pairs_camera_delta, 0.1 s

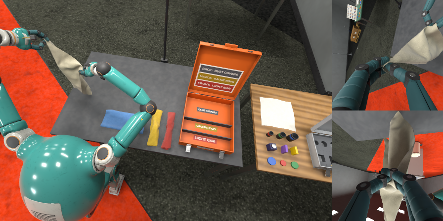R -480 -240 998, -73 -15 67, -42 87 -26, 0, tips 0 2 143, 12 -6 143, -12 6 149. L -609 -351 855, 24 -32 92, 1 95 32, 0, tips 0 2 145, 12 -4 147, -12 -3 146. Base. Camera 1124, 5 -46 -89

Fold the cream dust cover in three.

R: position x=-13 y=+2 z=+13 rotation rx=-0.9 ry=-5.1 rz=-0.8 thumb thumb_x=+0 thumb_y=+22 thumb_z=-15 index index_x=+0 index_y=-14 index_z=-9 middle middle_x=+0 middle_y=-27 middle_z=-15 | L: position x=+3 y=-1 z=+1 rotation rx=+0.1 ry=+0.0 rz=+0.0 grip=+1 thumb thumb_x=+0 thumb_y=-28 thumb_z=-20 index index_x=+0 index_y=+22 index_z=-13 middle middle_x=+0 middle_y=+22 middle_z=-12 | base forward=+0 left=+0 turn_left=+0.0
